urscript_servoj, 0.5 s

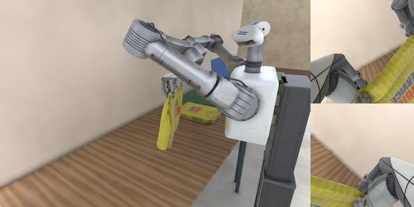R joints 98 74 -65 135 -103 89 -94, 469 -170 400, 9 -1 -100, 100 -4 9, 3, tips 16 34 135, 26 54 136, 2 53 136, -11 49 130. L joints 118 48 -79 130 -100 86 -72, 429 15 397, 8 -1 -100, -100 4 -9, 4, tips 16 -35 135, 26 -54 136, 6 -56 136, -11 -53 132. Torso joints 767. Base. Camera 37 944 741, 43 -83 -36, -89 -45 -2
servoj([1.7143, 1.2943, -1.1302, 2.3492, -1.8025, 1.5544, -1.6477]) # right
rq_move(247) # right
set_thumb([0.016, 0.034, 0.135]) # right
set_index([0.026, 0.054, 0.136]) # right
set_middle([0.002, 0.053, 0.136]) # right
set_ring([-0.011, 0.049, 0.130]) # right
servoj([2.0680, 0.8298, -1.3766, 2.2614, -1.7460, 1.5091, -1.2652]) # left
rq_move(245) # left
set_thumb([0.016, -0.035, 0.135]) # left
set_index([0.026, -0.054, 0.136]) # left
set_middle([0.006, -0.056, 0.136]) # left
set_ring([-0.011, -0.053, 0.132]) # left
set_torso([0.767])
set_base([0.000, 0.000, 0.0000])

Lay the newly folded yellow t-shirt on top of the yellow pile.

servoj([1.7134, 1.2961, -1.1294, 2.3475, -1.8010, 1.5520, -1.6516]) # right
rq_move(255) # right
set_thumb([0.021, 0.074, 0.117]) # right
set_index([0.019, 0.032, 0.125]) # right
set_middle([0.005, 0.042, 0.130]) # right
set_ring([-0.011, 0.047, 0.129]) # right
servoj([2.0684, 0.8306, -1.3763, 2.2623, -1.7457, 1.5091, -1.2678]) # left
rq_move(255) # left
set_thumb([0.021, -0.074, 0.117]) # left
set_index([0.019, -0.032, 0.125]) # left
set_middle([0.006, -0.045, 0.130]) # left
set_ring([-0.011, -0.048, 0.129]) # left
set_base([-0.049, -0.135, -0.1448])
